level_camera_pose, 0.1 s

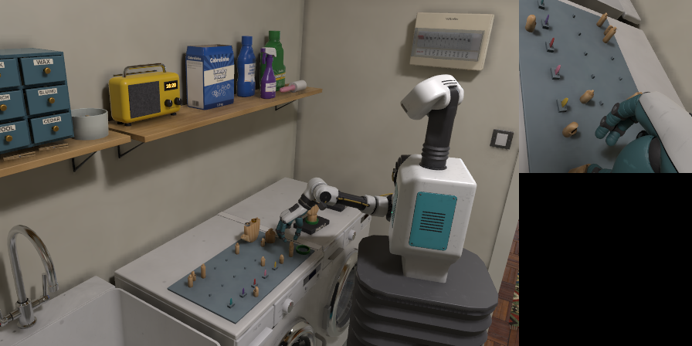R 143 812 1452, 0 100 0, -97 0 -24, 29, tips 15 25 124, 24 69 125, 6 69 125, -10 41 65, -22 39 60. Base. Camera 1761, 1 35 94, 100 -3 0
R536703613500600500403500476029t500500500i500500500m500500500r500500500l500500500 B500500500

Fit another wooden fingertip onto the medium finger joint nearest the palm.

R531705607499600500408500461029
